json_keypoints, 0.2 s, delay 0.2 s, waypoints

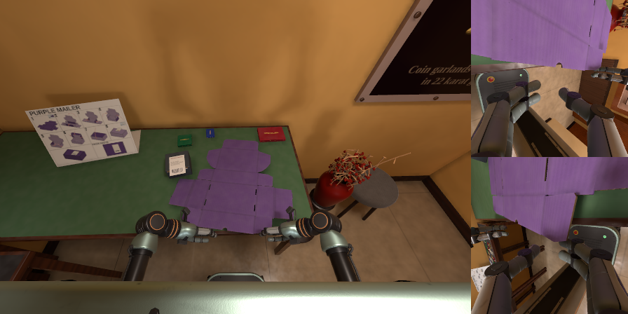R 304 -121 79, 3 67 -75, 1 -75 -67, 28, tips 0 -23 145, 12 22 147, -12 22 146. L 300 102 79, 3 -67 -75, 0 -75 67, 28, tips 0 23 146, 12 -22 146, -12 -22 147. Base. Head 0 53. Camera 126 0 817, 60 0 -80, 0 -100 0
{"right": {"points": [299.9, -201.2, 168.6, 303.5, -103.4, 95.1, 303.8, -139.5, 62.9], "thumb": [0.0, -23.4, 145.5], "index": [11.5, 22.5, 146.8], "middle": [-11.5, 21.8, 146.3]}, "left": {"points": [295.5, 181.4, 168.1, 299.6, 83.7, 94.6, 299.5, 119.3, 62.8], "thumb": [0.0, 23.2, 145.6], "index": [11.5, -21.5, 146.4], "middle": [-11.5, -21.7, 147.1]}, "base": [0.0, 0.0, 0.000], "head": [0.001, 0.924]}

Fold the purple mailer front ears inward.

{"right": {"points": [253.0, -207.7, 150.1, 299.4, -119.1, 79.7, 300.4, -156.3, 49.7], "thumb": [0.0, -22.9, 144.8], "index": [11.5, 21.3, 146.4], "middle": [-11.5, 21.4, 146.2]}, "left": {"points": [249.4, 187.9, 149.1, 296.6, 99.8, 78.7, 297.2, 136.6, 49.0], "thumb": [0.0, 22.7, 145.7], "index": [11.5, -21.5, 147.2], "middle": [-11.5, -21.6, 147.1]}, "base": [0.0, -0.6, 0.000], "head": [-0.002, 0.923]}
